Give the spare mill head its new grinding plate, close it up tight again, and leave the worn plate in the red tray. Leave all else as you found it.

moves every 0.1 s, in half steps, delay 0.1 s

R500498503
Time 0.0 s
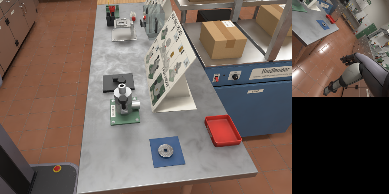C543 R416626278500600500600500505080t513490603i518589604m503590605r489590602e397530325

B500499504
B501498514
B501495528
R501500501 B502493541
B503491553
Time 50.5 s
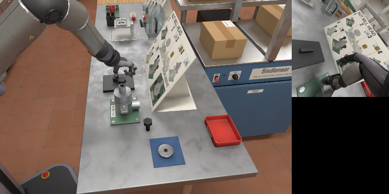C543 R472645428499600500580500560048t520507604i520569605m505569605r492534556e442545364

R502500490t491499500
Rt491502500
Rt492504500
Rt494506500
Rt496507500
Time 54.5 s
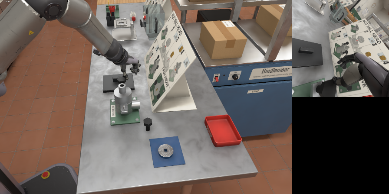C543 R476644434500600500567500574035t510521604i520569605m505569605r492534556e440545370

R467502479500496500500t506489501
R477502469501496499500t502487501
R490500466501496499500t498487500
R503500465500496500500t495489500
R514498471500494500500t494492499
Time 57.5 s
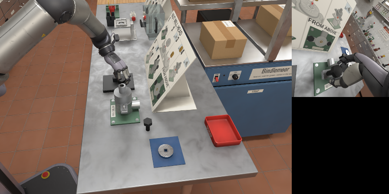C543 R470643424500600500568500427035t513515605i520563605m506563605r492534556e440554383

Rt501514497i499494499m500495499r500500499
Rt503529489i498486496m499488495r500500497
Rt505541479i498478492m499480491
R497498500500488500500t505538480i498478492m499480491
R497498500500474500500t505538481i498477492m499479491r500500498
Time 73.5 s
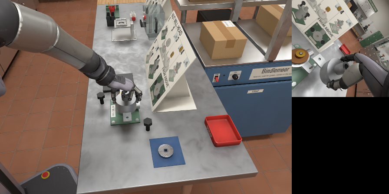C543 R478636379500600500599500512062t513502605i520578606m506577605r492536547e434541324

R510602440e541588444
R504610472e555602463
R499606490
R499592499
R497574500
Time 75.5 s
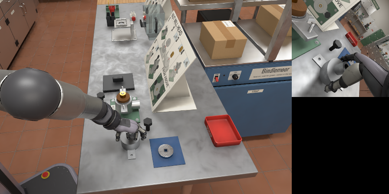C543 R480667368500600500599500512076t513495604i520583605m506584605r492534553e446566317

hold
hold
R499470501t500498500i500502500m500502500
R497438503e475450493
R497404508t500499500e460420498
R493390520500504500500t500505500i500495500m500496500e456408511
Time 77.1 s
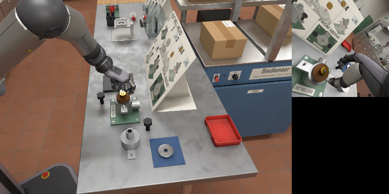C543 R472642407500600500598500480045t513510605i520568606m506568605r492534556e445547353

R494554517i500498500m500497500
R497550506t500499500m500499500
R499534501t499500500
Rt499500500
Rt500501500
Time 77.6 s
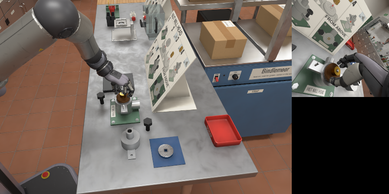C543 R471650410499600500597501477041t512513605i520566606m506566605r492534555e447552363

Rt500504500i500495500m500495500
Rt500512500i500487500m500487500
Rt500512500i500487500
Rt500510500i500493500m500494500
Rt500504500i500496500
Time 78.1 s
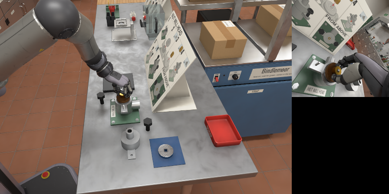C543 R471651410500600500597500477019t512523605i520555606m506555606r492534555e448553363

Rt501502499i499497499m500497499
Rt501506498i499495498m499494498r500500498
Rt501505498m499495498
Rt500504499i500497499m500497499r500500497
hold
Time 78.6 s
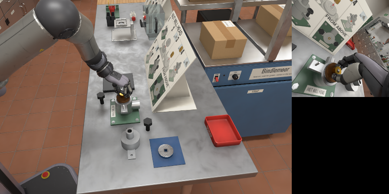C543 R471651410499600500597501477017t513523604i520553605m505554605r492534553e448553363

Rr500500498
Rr500501498
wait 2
R497486500
R497472500
R497452500
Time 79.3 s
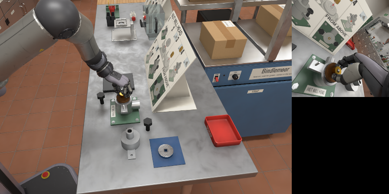C543 R471650410499600500597501477018t513523604i520553605m506554606r492535550e447552362

R494440500
R478436493
R454446485
R423476475e485476481
R401512466
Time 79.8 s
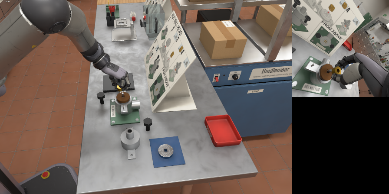C543 R469641409500600500597500477018t513523605i520553605m506554606r492535550e444546358

R398550466
R409576469
R437598479
R465608489
R485606495
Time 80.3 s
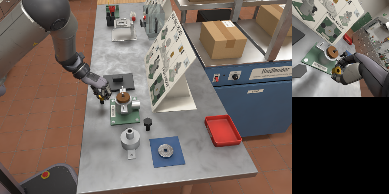C543 R451652403500600500597500477018t513523605i520553605m506554606r492535550e446551367

R493596498
R496578498t500506498m500497498
R497562500t500507498i499496499m500495498r500500499
R499544501t500508498r500501499
R499532501r500501499
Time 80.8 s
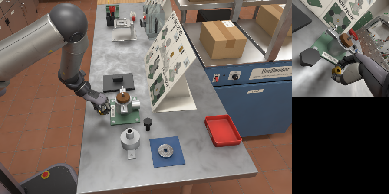C543 R450669403500600500597500477017t512523604i520553605m506554605r492535550e449563375

Rr500501499
R497508500t500505499i500497500m500497499
Rt500502500i500499500m500499500
Rt500499500i500501500m500501500r500499501
Rt500498500i500503500m500502500
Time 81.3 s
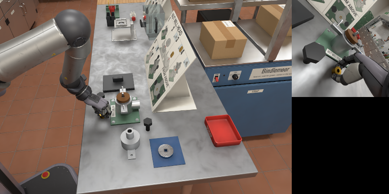C543 R449673403500600500597500477018t512523604i520552606m506554605r492536549e449565376

Rt500497500i500504500m500504500
Rt500497500i500504500m500504500
Rt500498500i500504500m500504500r500500501
Rr500499503
Rr500499504
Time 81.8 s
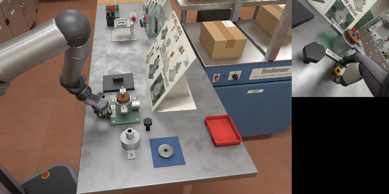C543 R449673403500600500597500477026t512519604i520558606m506559605r492535550e449565376

Rr500499504
Rm499500500r500500503
hold
hold
R500468500t501492500i500508500m500508500
R500436500t501484500i500517500m500516500e493450466
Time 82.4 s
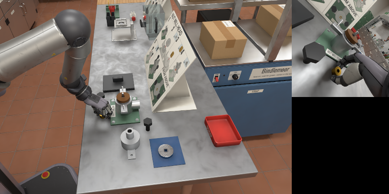C543 R449672403500600500597500477028t512519604i520559606m505560606r492534555e449565376

R499400501t500481500i499520500m500519500e485422448
R497378500t500486500e476410435
R497366500e466404425
R501366501500498500500e462410418
R517386506500490500500e467432419
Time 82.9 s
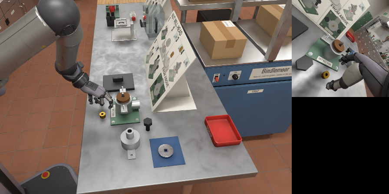C543 R450651403500600500597500477069t513498605i519580606m505580606r492534555e444548363

R533412513500480500500
R547446519499468499500
R554474521499460499500
R557494521499454499500
R557504521500452500500
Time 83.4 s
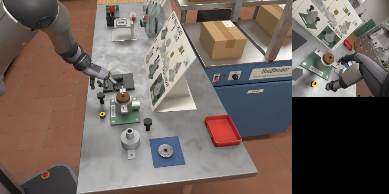C543 R456638405500600500600500491070t513498605i519581606m505580606r492534555e442542353

R557508521500452500500
R554512521501454499500
R547526519501458499500
R540540517501466499500
R526558511500478500500
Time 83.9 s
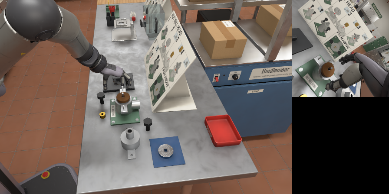C543 R468640409500600500597500524070t513498605i519581606m505580606r492534555e444545347

R514568506
R504566504e529548517
R499554501
R499534501
hold
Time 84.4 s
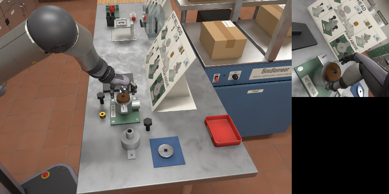C543 R471652410499600500594501533070t513498605i519581606m505580606r492534555e450554350

hold
Rt500503500i500497500m500496500
Rt500511500i500490500m500489500
Rt500511500i500490500m500489500
Rt500510500i501491500m500495500
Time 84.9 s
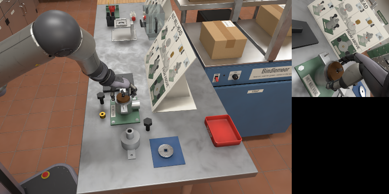C543 R471654410500600500594500533057t513504605i519574606m505573606r492534555e451556350

Rt500503500i501497500m500496500
Rt500505500i500498500m500496499
Rt501523496i499490499m500487497r500500498
Rt503539489i498481497m500480494
Rt504543485i498479496m500478493r500500498
Rt504540486i498478495r500500498
Rt503534490i498481497m499481495r500500498
Rt502527494i499485498m499484497r500500498
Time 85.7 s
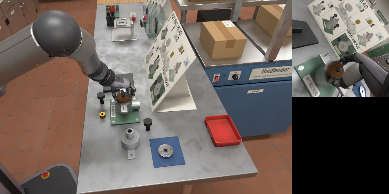C543 R471654410500600500594500533046t513510605i520569605m505569605r492534552e451556350

Rt501519497i499490499m500488498r500500498
R497498500t501514498i499492499m500491498r500500498
Rt501511499i499494500m500493499r500500498
R497492500t500507499i500496499m500495499r500501498
R497480500i500497500
R497460500t500512499i500494500m500493499
R496442501t501520498i499491499m500490498
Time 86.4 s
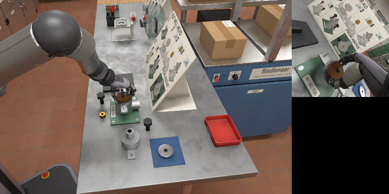C543 R472653410500600500594500533049t513508604i520570605m505569605r492535548e450554349

R497420500t502525496i499488499m500487497r500501499
R501396499
R521406484499492499500t501523496i499489499m500488497e463454442
R550444460500476500500t501522497i499490499e479486421
R576490438500462500500t501520497m500489498e497516414
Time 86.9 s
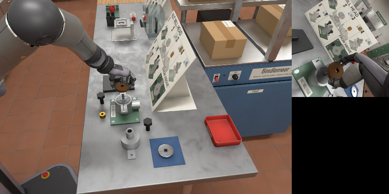C543 R472638410500600500594500534047t513509604i520569605m505568605r492536547e444545344

R597522425500454500500t501519497i499491499m500490498e505530422
R600536422500452500500t501518498i499492499m500491498e505526449
R595542423500454500500t500517498e503508494
R587542429500458500500t500516498i499493499m500492498
R578530440500464497500e492460645
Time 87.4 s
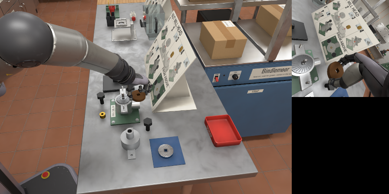C543 R490641396498600500581501559048t513508604i520569605m505568605r492536547e444549332

R570516452502470493500t501517498i499492499m500491498e498478637
R561508463502472493500t501518497
R556514460500472497500t501519497i499491499m500490498
R567526446500466500500
R579534435500460500500
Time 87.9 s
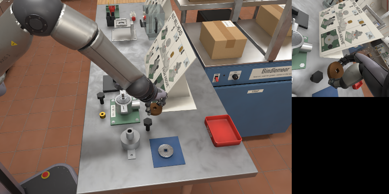C543 R504647385500600500566500575047t513509604i520569605m505569605r492536547e445546353

R585538430500458500500t501518498
R581538431500460500500
R562542443499470499500
R541542462499478499500
R521530481
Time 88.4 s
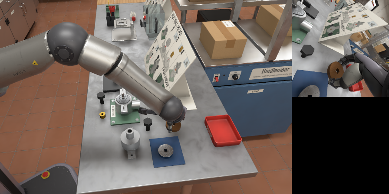C543 R520655372500600501543500590048t513508604i520569605m505568605r492536547e455565352

R509516492
hold
hold
R497496500
hold
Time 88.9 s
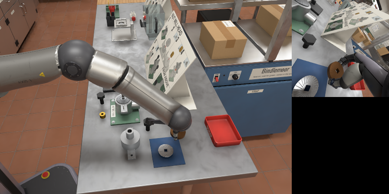C543 R523659370500600500539500592048t513508604i520569605m505568605r492536547e457572351

B504498500
B514494500
B528487500
B540482500
B549478500
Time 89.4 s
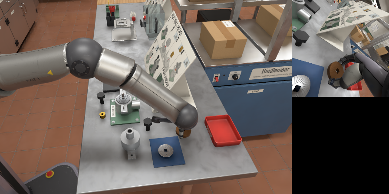C543 R533659372501600500539499592048t513508604i520569605m505568605r492536547e468572353

B553476500
B554475500
B549477500
B541481500
R494494500500500500500 B530487500
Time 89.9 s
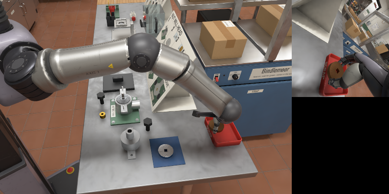C543 R561660378500600500539500592048t513508604i520569605m505568605r492536547e492572358

B517493500
hold
R492492500
hold
hold
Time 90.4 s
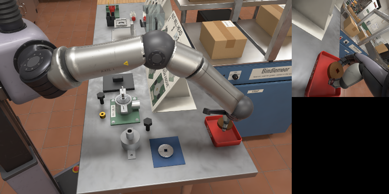C543 R566659379500600500539500592048t513508604i520569605m505568605r492536547e501572360

Rt500519498i499492500m501491498
hold
hold
Rt500520497i499491499m500490498
Rt500521497i499490499m500489498
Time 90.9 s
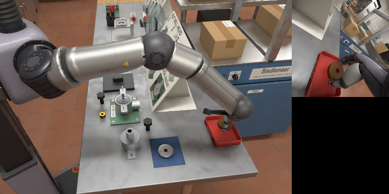C543 R567659379500600500539500592047t512509605i520569606m506568605r492536547e501572360

hold
Rt501521497
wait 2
R495510507
R494524511t502520497i499491499
R495540510
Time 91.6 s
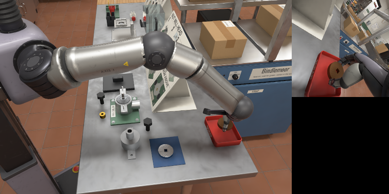C543 R567660379500600500539500592047t512509605i520569606m506569605r492536547e501573360

R495548507
R497548503
R497542500
R497532500
R497520500
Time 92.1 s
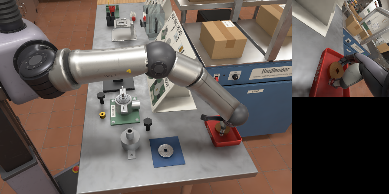C543 R567669380500600500539500592047t512509605i520569606m506568605r492536547e502579361

R497510500
R497504500t502515498i499493499m500492498
Rt500505500i500498500m500497500
Rt500499500i500501500m500501500
Rt500498500i500502500m500502500
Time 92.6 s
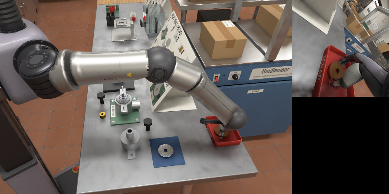C543 R567672380500600500539500592051t512506605i520570605m505570605r492536547e502582360

Rt500497500i500503500m500503500
Ri500503500m500503500
Ri500502500
R499498501m500503500
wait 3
R497468500t500495500i500505500m500507500r500499502
R497438500t500493500i500507500m500511500r500499504
R499404501m500507500r500499504
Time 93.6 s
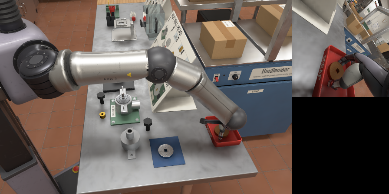C543 R567671380500600500539500592059t512503605i520574606m505575605r492536548e502582360

R496386501i500503500m500502500r500499505e483414505
R496382501m500499500r500499504e478416509
R497392500r500499503
R497424500t500501500m500499500
Rr500500501
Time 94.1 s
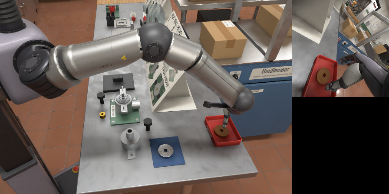C543 R567651381500600500539500592071t512497605i520580606m505581605r492534554e499566361

hold
hold
hold
hold
R497500494497504500500
R492506480494512503500
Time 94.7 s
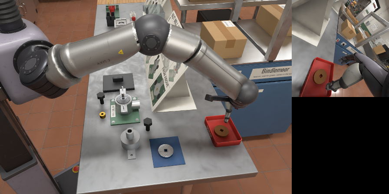C543 R567646380500600500539500592070t512498605i520580606m505581605r492534555e498562361

R485518457490524507500e495488483
R475530431484536509500e493480471
R461542408478550512500e489474458
R445550393474560513500e484468453
R426556386473568512500e480466445
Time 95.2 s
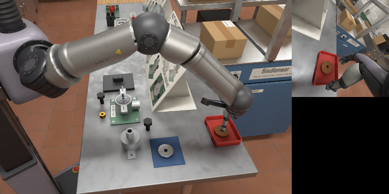C543 R562652368493599491558511581070t512498605i520580606m505581605r492534555e496558356

R406558388473570509500e476464441
R391556399474570505500e472464436
R377550420479566501500e468468432
R374542445483560494500e466474431
R374530475492552488500e465480432
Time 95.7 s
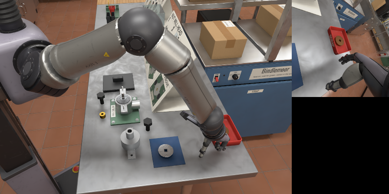C543 R542663348482596481587525542070t512498605i520580606m505581605r492534555e490552342

R380518502499546482500e467486435
R388504526509538478500e470490441
R402492544515532475500e473496446
R416482553521524475500e475500452
R433478554521520478500e479504459
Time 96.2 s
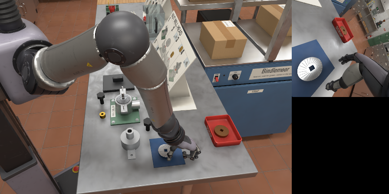C543 R520666350490599488598512515070t512498605i520580606m505581605r492534555e484549330

R448476547519514482500e483504470
R465480535515510486500e488504478
R479486522
R490494512
hold
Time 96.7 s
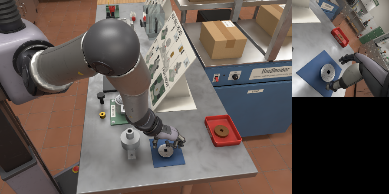C543 R512662358500600499600500508070t512498605i520580606m505581605r492534555e481550326

hold
hold
R499500501
R500512503503500500500e511510503
R500526503e521522508
R500538503
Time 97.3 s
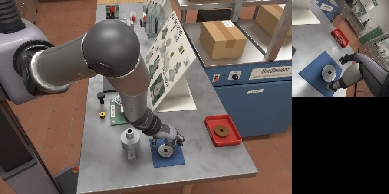C543 R512662358500600500600500508070t512498605i520580606m505581605r492534555e482550326

R500546503
R500542503
R499536501
R500524500
R499512501
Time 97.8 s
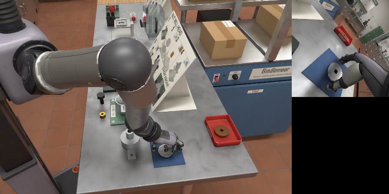C543 R512671358500600501600500508070t512498605i520580606m505581605r492534555e487560325

hold
Rt500504500i500497500m500496500
Rt500512500i500489500m500488500
Ri500489500m500488500
Rt500501500i500501500m500499500
